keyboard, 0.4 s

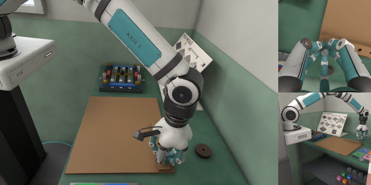R 115 435 306, 0 100 0, 58 0 82, 14, tips 0 -15 145, 14 -5 146, 9 12 146, -9 12 146, -14 -5 146. Base. Camera 502, 4 56 83, 100 -8 0

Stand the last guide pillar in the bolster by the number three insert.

> a5 r47 w12 x14 thumb 0 6 -4 index -6 2 -6 middle -3 -5 -5 ring 3 -5 -6 little 6 2 -6
